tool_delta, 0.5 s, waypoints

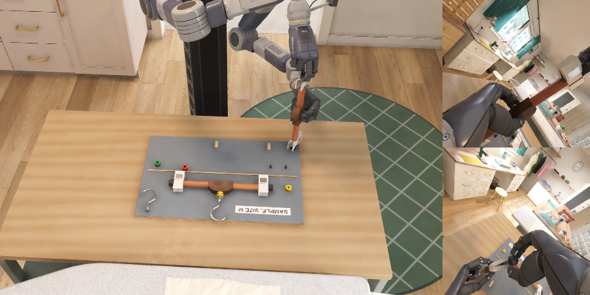R 243 920 1073, 0 100 0, 21 0 -98, 23, tips 15 27 123, 24 63 125, 6 66 125, -9 40 58, -22 40 52. L 245 1092 1070, -54 0 -84, -84 2 54, 16, tips 15 -30 124, 23 -61 125, 5 -61 125, -10 -43 55, -22 -42 50. Base. Camera 1266, 0 76 65, 100 0 0

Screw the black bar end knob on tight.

R499500500500500383504t500499501i500505500m500502500r499500503l500500503 L498502501431501500486t503472489i498512496m500517492r500500500l500500500 B500500500
